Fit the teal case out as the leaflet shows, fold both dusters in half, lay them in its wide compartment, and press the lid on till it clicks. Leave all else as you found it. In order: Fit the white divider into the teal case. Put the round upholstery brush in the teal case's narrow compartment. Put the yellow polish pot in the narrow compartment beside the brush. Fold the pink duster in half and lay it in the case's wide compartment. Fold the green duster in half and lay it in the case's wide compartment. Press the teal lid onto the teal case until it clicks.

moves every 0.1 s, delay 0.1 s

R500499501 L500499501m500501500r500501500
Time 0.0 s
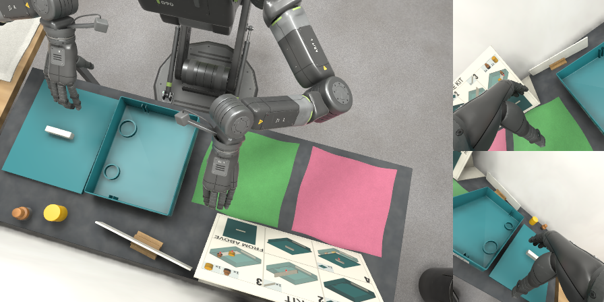C576 R406703346500600500477500403096t515488623i521606624m504606625r487607622l472604602e344686396 L493708284500600500523500597096t515512623i521394624m504394625r488393622l472396602e564696333

R493500500t500506501i500494501m500494500r500494500l500496502e495498510 L493501495500501500500t500494501i500506501m500506500r500506500l500504502
R483503498t500511501i500489501m500488500r500488500l500491504e489494525 L482505487500502500500t500489501i500511501m500512500r500512500l500509504
R469506497t500511501i500488501m500488500r500488500e484494541 L468509477500504500500t500488501i500512501m500512500r500512500
R457509495t500512500i500488500m500488500r500488500e484497552 L458512468499506500500t500487500i500512500m500512500r500512500l500504502
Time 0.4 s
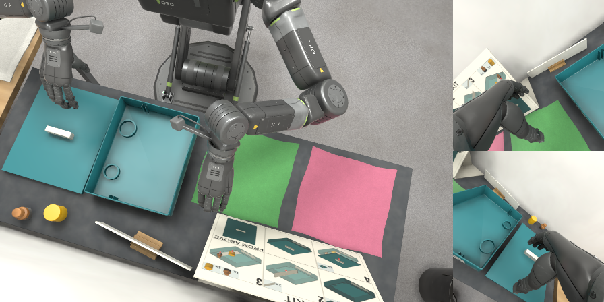C576 R402704346500600500477500403086t515496624i521597626m504598625r488598622l472598605e343685400 L489709280500600500525500597086t515504624i521403626m504403625r488402622l472402605e561697332

R452510495t500512500i500489500m500488500r500488500l501495503 L452515464499507500500t500488500i500511500m500512500r500512500l501506503
R453509495t500512500i500489500m500488500r500488500l501490503 L450515462499507500500t500488500i500511500m500512500r500512500l501510503
R462508496499499500500t500502500i500501500m500499500r500494500l501490503 L450516462499507500500t500488500i500511500m500512500r500512500l500515502
R473505497t500512500i500495500m500498500r500495500l500491501 L451515461499507501500t500489500i500511500m500512500r500512500l500514501
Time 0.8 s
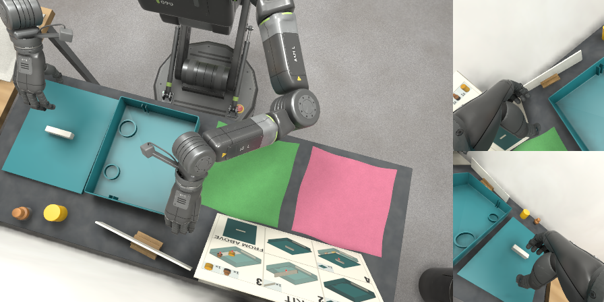C576 R383708343500600501477501403058t515510624i521583626m504583625r488583622l473589609e337684420 L469716266501600501534499594057t515489624i521418626m504418625r488417622l473412609e544697326

R485502498t500501500i500497500m500497500l500497500 L453516462499506501500t500490500i500512500m500512500r500512500l500511500
Rt500503500m500495500r500497500l500496500 L455517464499506501500t500491500i500506500m500505500r500505500l500506500
R500499501m500498500 L463517471t500498500i500505500m500504500r500504500l500504500
Rt501516498i500492499m500497499 L474515480t500497500m500502500l500504500
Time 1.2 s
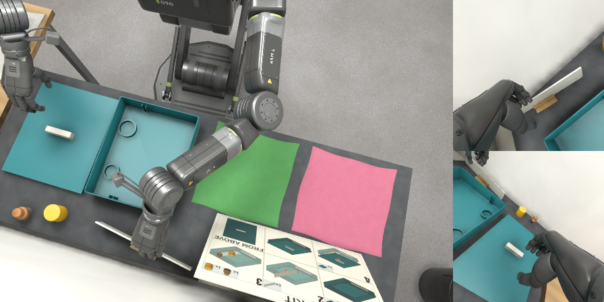C576 R377709342500600500478500403052t515514625i521581626m504581625r488579622l473582609e337683427 L450723251500600501542499591033t515477625i521429626m504429625r488429622l473425609e520693324

Rt500502500i500498500m500498500 L486511488t500497499i500504499
Rt500509498i500494499m500495499 L495504495t501488497i500507498m500504499
Rt499493500i500502500m500499500 L500500499499500500500t500498500i500501500m500501500
Ri500502500 Lt500502501i500498501
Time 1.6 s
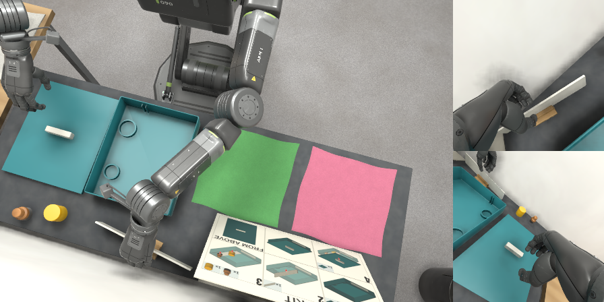C576 R377709343500600500477500403039t515522624i521575625m504577625r488579622l473581609e337683427 L445727246500600500543500590021t516470623i521435624m504433625r488431622l473429609e508690325

R501499500 Li500496501
Lm500499500
hold
R502498501 L502498502
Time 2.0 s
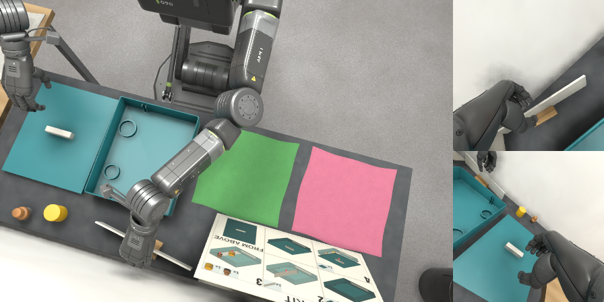C576 R377709342500600500477500403047t514516624i521578625m504578625r488579622l473581609e337683427 L445727246500600500543500590027t515474624i521432625m504432625r488431622l473429609e508690325

L503497502
hold
hold
hold
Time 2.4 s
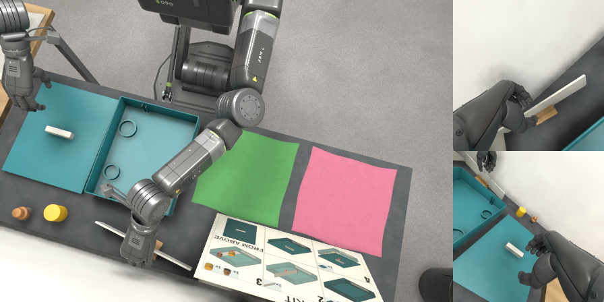C576 R378709343500600500477500403047t514516624i521578625m504578625r488579622l473581609e337683427 L445726246500600500543500590028t515474624i521432625m504432625r488431622l473429609e509690325

L500499498
L499499496
hold
hold
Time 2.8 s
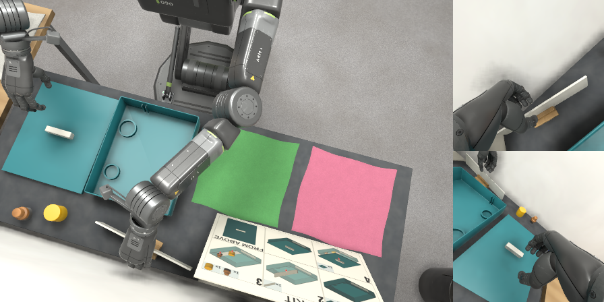C576 R378709343500600500477500403047t514516624i521578625m504578625r488579622l473581609e337683427 L444726245500600500543500590028t515474624i521432625m504432625r488431622l473429609e507689325

hold
L502507499t500497500i500503500m500503500r500503500l500503500
L502516499500501500500t500495500i500505500m500505500r500505500l500505500
L501521499t500495500i500505500m500505500r500505500l500505500
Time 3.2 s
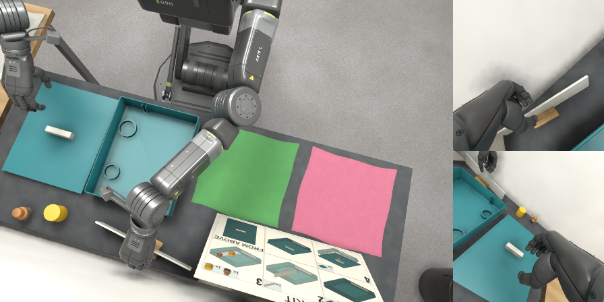C576 R378709343500600500477500403047t514516624i521578625m504578625r488579622l473581609e337683427 L445728245500600500543500590025t515473624i521433625m504433625r488432622l473430609e507689325

L500519500t500495500i500505500m500505500r500505500l500505500
L500514500t500496500i500505500m500505500r500505500l500505500
L501509500t500496500i500505500m500505500r500505500l500505500
L501504500t499496500i500506500m500505500r500505500l500505500
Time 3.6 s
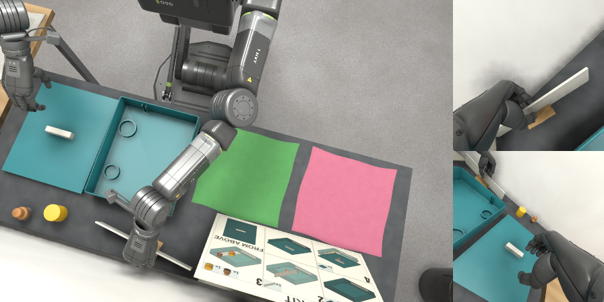C576 R378709343500600500477500403047t514516624i521578625m504578625r488579622l473581609e337683427 L444736244500600500543500590013t516467624i521440626m504440625r488439622l472437609e505693326

Lt499496500i500506500m500505500r500505500l500505500
L501499500t500495500i500506500m500505500r500505500l500506500
L501498500t500495500i500506500m500505500r500505500l500506500
Lt500497499i500502499m500500499r500507500l500506500
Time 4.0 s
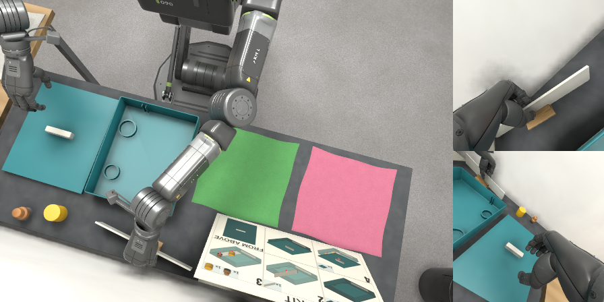C576 R378709343500600500477500403047t514516624i521578625m504578625r488579622l473581609e337683427 L444737244500600500543500590003t515463625i521446626m504445626r488445622l472444609e505693327

Lt501492497i500504498m500501499
Lt502486494i499506496m500502498r500502499
Lt501484494i499508497r500503499
Li499509497m500503499l500501500
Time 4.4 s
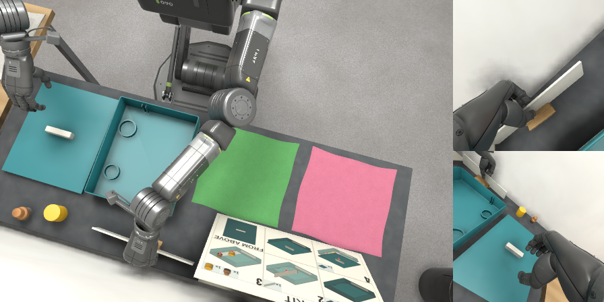C576 R378709342500600500477500403047t514516624i521578625m504578625r488579622l473581609e337683427 L444737244500600500544500590001t516462624i521446625m504446625r487449622l472449609e504693327

Li500510497r501502499
Lr501503499
Li499510496
hold
